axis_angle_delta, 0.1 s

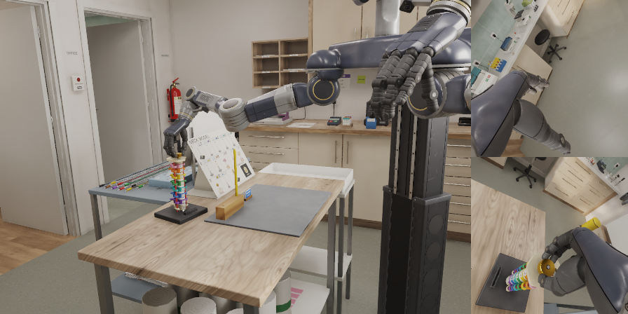R 476 -602 258, 0 1 -100, 95 32 0, 24, tips 14 26 124, 24 64 126, 6 66 125, -10 41 58, -22 41 52. L 363 378 499, 0 0 -100, -100 0 0, 96, tips 15 12 123, 21 -106 124, 4 -106 125, -13 -107 122, -28 -104 102. Base. Camera 831 805 565, -38 -90 -23, -92 40 -4

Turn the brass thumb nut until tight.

right position: -0.1 -0.1 0.0; rotation: -0.02 0.02 -1.00 25.5; gripper: 0.9; thumb: 0.2 1.9 -0.6; index: -0.2 -0.9 -0.3; middle: -0.1 -1.1 -0.4; ring: 0.0 0.0 -0.1; little: 0.0 0.1 -0.1
left position: 0.0 0.0 0.0; rotation: -0.72 -0.69 -0.03 0.1
base: 0.0 0.0 0.0
